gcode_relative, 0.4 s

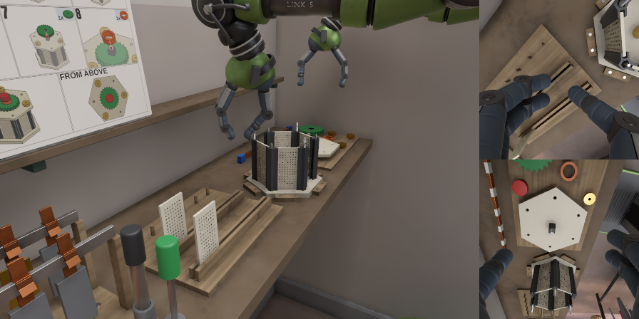R 514 -157 202, -6 21 -98, -96 -28 0, 100, tips 0 -59 145, 12 58 147, -12 57 146. L 501 269 166, 21 4 -98, -67 -72 -18, 18, tips 0 18 146, 12 -17 146, -12 -17 147. Base. Camera 134 777 351, 55 -75 -36, -81 -58 -3

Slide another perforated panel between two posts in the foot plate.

T1 G91 G1 X-0.2 Y0.4 Z0.1 A0.0 B0.0 C0.0 S99.8
T2 G91 G1 X-6.1 Y102.1 Z0.7 A8.0 B-1.2 C-17.2 S18.3
